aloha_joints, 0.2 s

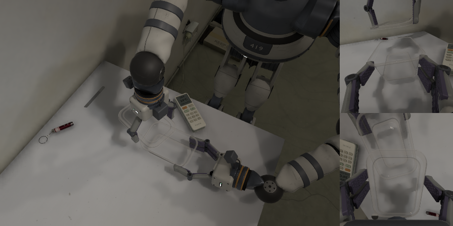R joints 157 -5 5 72 0 -62 -65, 516 -160 118, 0 1 -100, 95 -30 0, 106. L joints 94 25 88 61 -11 -51 69, 523 -46 53, 0 -98 -19, -99 3 -15, 87. Torso joints 384. Camera 805 33 743, -48 -23 -85, -47 88 2
[1.636, 0.431, 1.531, 1.063, -0.190, -0.889, 1.205, 0.73, 2.732, -0.083, 0.094, 1.263, -0.003, -1.088, -1.135, 0.88, 0.384]

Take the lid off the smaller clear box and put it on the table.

[1.643, 0.432, 1.519, 1.065, -0.197, -0.884, 1.213, 0.50, 2.742, -0.021, 0.008, 1.318, 0.006, -1.046, -1.052, 0.71, 0.384]
